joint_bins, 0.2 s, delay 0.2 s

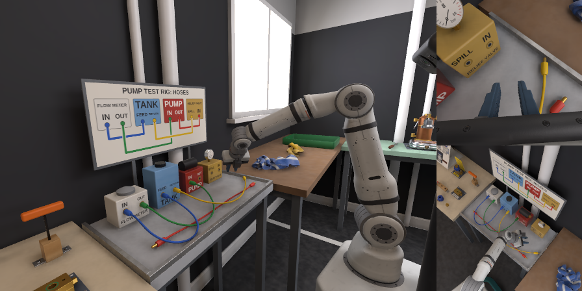R joints -25 10 106 -46 48 83, 600 115 88, 56 -34 -76, -52 -86 0, 26. Torso joints 229. Camera -46 781 391, 73 -66 -20, -67 -74 -2

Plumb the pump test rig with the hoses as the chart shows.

137 129 128 128 133 134 61 128
